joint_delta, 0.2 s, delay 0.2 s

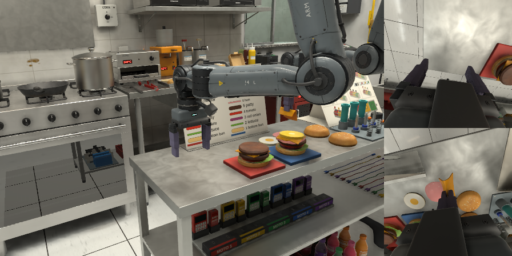R joints 8 1 7 82 -14 -90 8, 480 -276 906, 0 0 -100, -1 -100 0, 4. L joints -21 -10 23 114 -18 -91 -6, 284 329 917, 0 0 -100, 1 -100 0, 94. Torso joints 630. Base. Camera -453 735 1246, 83 -46 -30, -50 -87 -3

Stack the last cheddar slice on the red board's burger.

R419478408641523438569501 B500500500
